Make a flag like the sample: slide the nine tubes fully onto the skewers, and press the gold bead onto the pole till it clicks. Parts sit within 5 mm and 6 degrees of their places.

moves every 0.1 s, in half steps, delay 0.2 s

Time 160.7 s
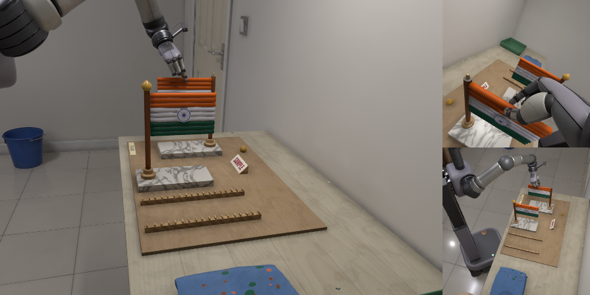C522 R471550507541591511525500403003t512527605i513547606m505537560r491534554e438476461

Rt500498500i500502500
Rt500497500i500503500
Rt500496500i499505500
Rt500490500i499512500m500500501r500500501
Ri499513500
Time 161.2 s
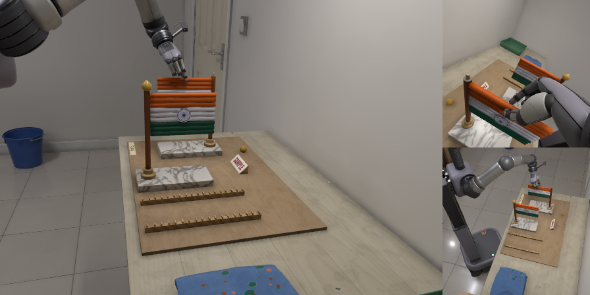C522 R471550507541591511525500403008t512523605i513551606m505537560r491534554e438476461

Rm500500502
Rr500500501
hold
hold
hold
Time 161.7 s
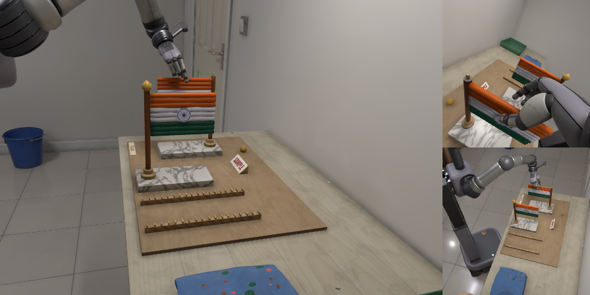C522 R471550507541591511525500403023t512515605i512564606m505537562r491534555e438476461

hold
R497496499
R506478498500496500500
R519456494502492499500
R552446484504482500500
R587450474508470499500
R614472466511460500500
R628494464513456501500
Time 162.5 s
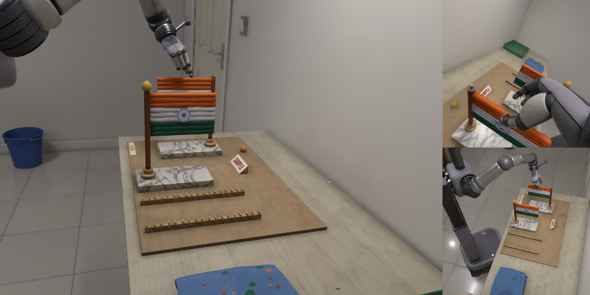C522 R478543506540590516532502405023t512515605i512564606m505537562r491534555e441472455

R631520466515456504500
R629538471518456506500
R622560476518456507500
R614576482518458507500
R603594491516460506500
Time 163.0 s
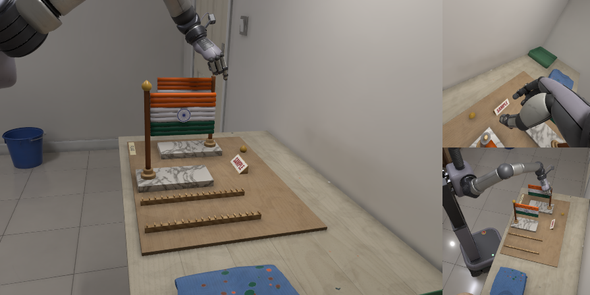C522 R503547501529589535558513420023t512515605i512564606m505537562r491534555e453474440

R590606503513460505500
R572616517508458499500
R555620531504458494500
R535620541499456487500
R519616550495458483500
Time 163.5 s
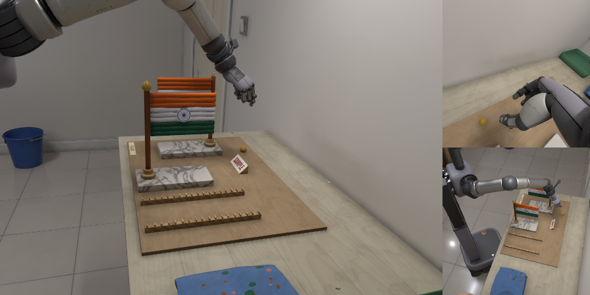C522 R521567502514586548578520441023t512515605i512564606m505537562r491534555e461489438

R505616557492458477500
R495616559493460473500
R488608553493466475500
R486596543496474480500
R488576527497484488500
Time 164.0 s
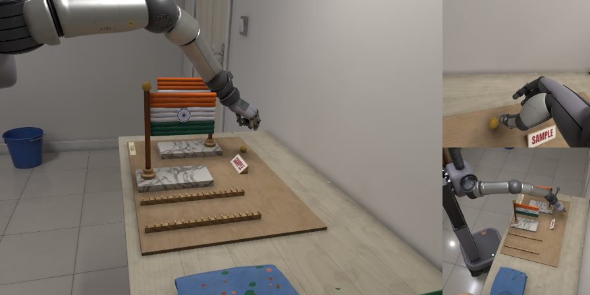C522 R523590512514587548593506464023t512515605i512564606m505537562r491534555e460507450

R491556515499490492500
R494532507
R494516502
hold
hold
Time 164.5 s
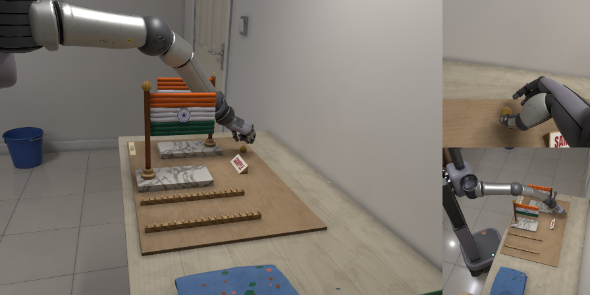C522 R522601516515586548596500471023t512515605i512564606m505537562r491534555e457517455

hold
R498510501
R498524501501502502500
R498534501
R497536499
R497526499
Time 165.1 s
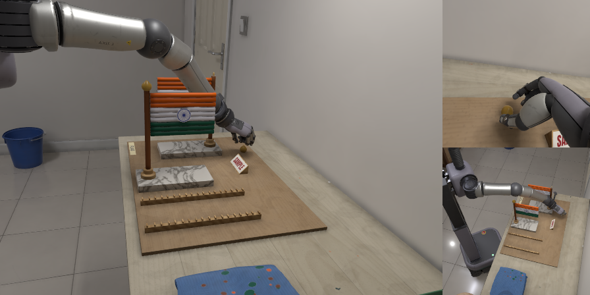C522 R522604516515586548596500471023t512515605i512564606m505537562r491534555e456521456

hold
hold
hold
hold
Rt500506500i500493500
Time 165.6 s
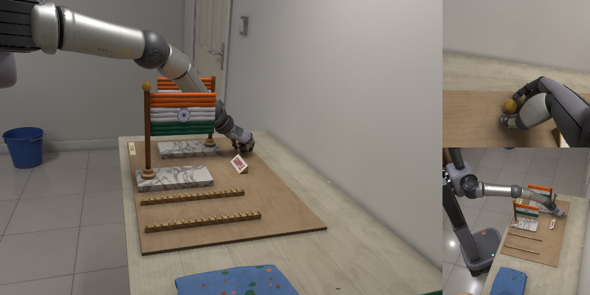C522 R522608516515586548596500470023t512515605i512564606m505537562r491534555e455525456

Rt500507500
Rt500507500i500492500
Rt501506500i501492500
Rt500505500i501492500
Rt500502499i500495499
R497496499t501505498i501494497m500500498r500500498
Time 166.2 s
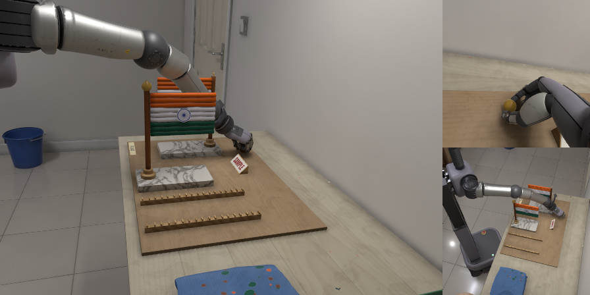C522 R522608516515586548596500470011t512522605i513555606m505537562r491534555e455525456

R497486499i501495498m500500497
R499472498r500500497
R499452498t500505499m500500497
R502430499
R507404497502498504500r500501499
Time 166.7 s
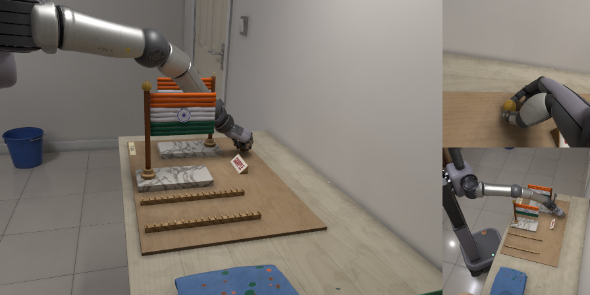C522 R522606516515586548596500470011t513522604i513554606m506537560r491534553e456521456

R510382493502498506500
R507366491
R500360489502500504500
R484360489498500501500e502390458
R469362489497500497500
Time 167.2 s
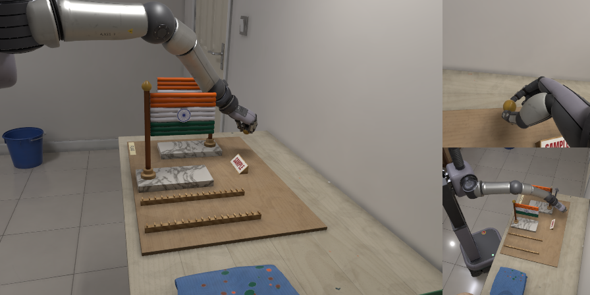C522 R524586515512586549596503471011t512522604i513554606m506537558r491535551e460503449

R450366491498502494500
R438370492497502493500
R426376495497502493500
R417384499
R407392501
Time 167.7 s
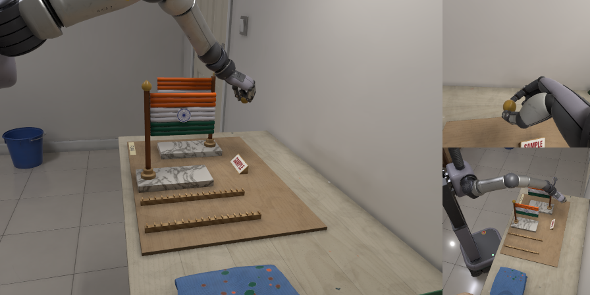C522 R517560513515586548595500470011t512522604i513554606m506537558r491535551e457481441

R401400503
R404422504501498502500
R413448505
R436480503499498503500
R460504504499498503500
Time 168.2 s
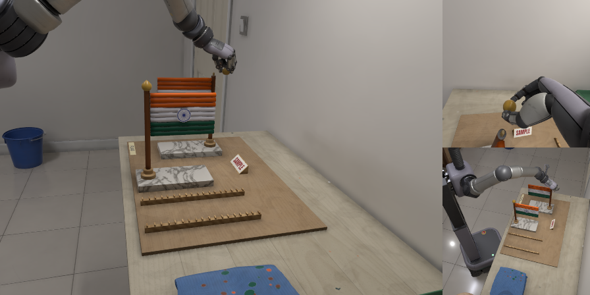C522 R499540513516586548595499470011t512522604i513554606m506537558r491535551e450467435

R479512502
hold
hold
hold
hold
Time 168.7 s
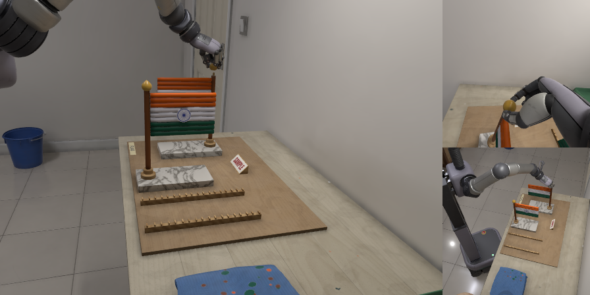C522 R493540514515587548596500471011t512522604i513554606m506537558r491535551e449466435

R500502500
R503504501
R503506501
hold
R498504501t501504500r500500499
R497504499
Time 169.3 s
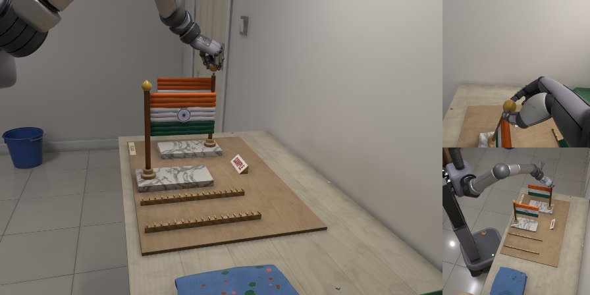C522 R493541514514587548596500471011t512522604i513554606m506537558r491535551e449467436

R497504499
R497504499
R498506501
R498506501
hold
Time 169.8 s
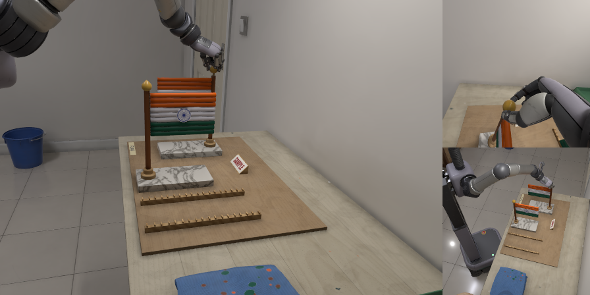C522 R493542514515587548596500471011t513521605i513554606m506537558r491535551e449467436

hold
hold
hold
Rt500503499i500498499
Rt499500500i500499500
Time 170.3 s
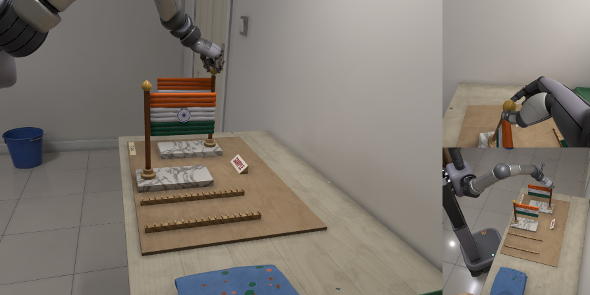C522 R493543514515587548596500471011t513521605i513554606m506537558r491535551e449468436

Rt500498500i500502500
Rt500497500i500503500
Rt500496500i500504500
Rt500493500i500508500m500500501r500500501
Rt500495500i500508500m500500502r500499503
